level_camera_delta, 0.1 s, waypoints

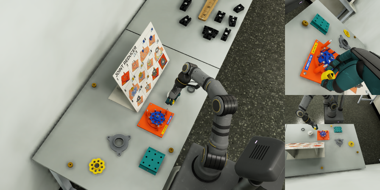R 228 1496 840, 0 100 0, -73 0 -69, 19, tips 12 22 105, 18 53 105, 4 55 105. Base. Camera 1598, 4 86 51, 100 -4 0

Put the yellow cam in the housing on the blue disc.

R447501454500448500486t501512497i499492498m500496499 B501500500
